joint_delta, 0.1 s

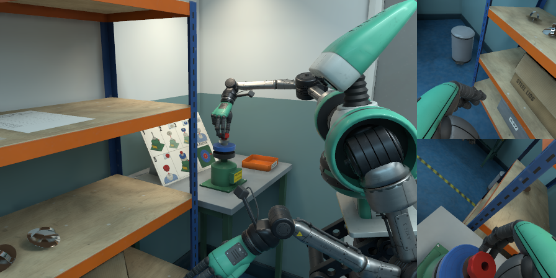R joints -35 114 36 69 147 -81 -84, 509 -433 231, -1 0 -100, 27 96 -1, 36, tips 15 23 124, 25 73 125, 6 73 125, -10 42 56, -22 42 51. L joints -18 5 21 144 16 -69 67, 415 304 75, 53 -48 -71, -53 -83 16, 96, tips 15 12 123, 21 -106 124, 4 -106 125, -13 -107 122, -28 -104 102. Torso joints 205. Base. Camera 247 1009 569, 22 -95 -24, -97 -23 0

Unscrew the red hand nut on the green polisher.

R366618555328548307219485t501528491i497483495m500484494r500502499l500500500 B500500500
